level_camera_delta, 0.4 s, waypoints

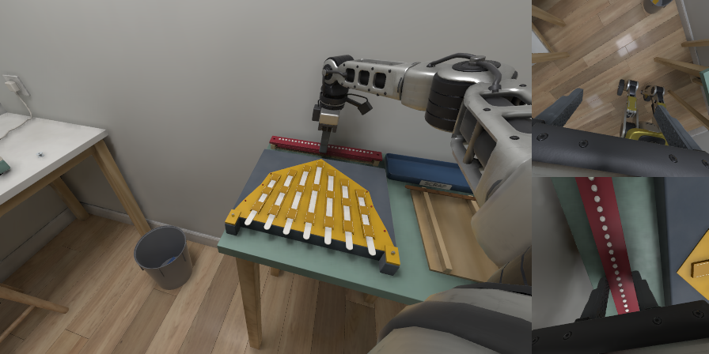R 173 381 586, 0 100 0, -28 0 -96, 36. L -382 95 25, 0 100 0, 85 0 52, 110. Base. Head -31 41. Camera 416, 0 66 75, 100 0 0

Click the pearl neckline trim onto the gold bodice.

R500466500500500500464 L500500500
